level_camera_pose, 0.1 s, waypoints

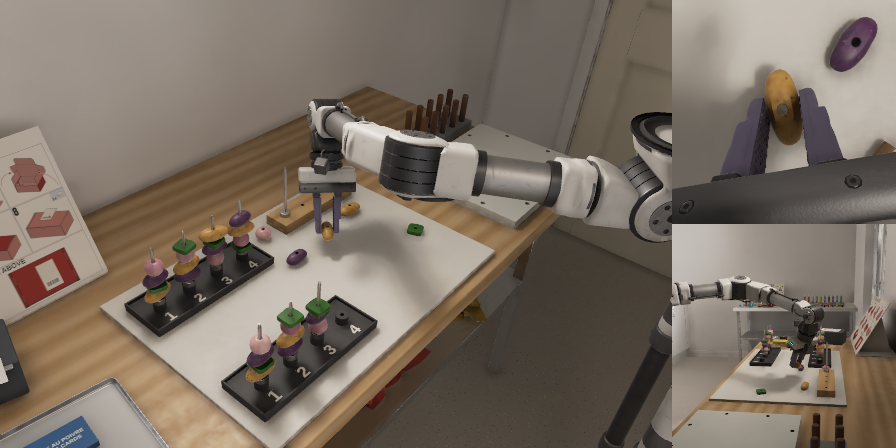R 17 759 1044, 5 90 -42, -99 0 -12, 24. Base. Camera 1643, 3 58 81, 100 -5 0
R504690511505590458401500488024 B500500500

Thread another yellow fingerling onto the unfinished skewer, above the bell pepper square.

R503679489493591458401500516022
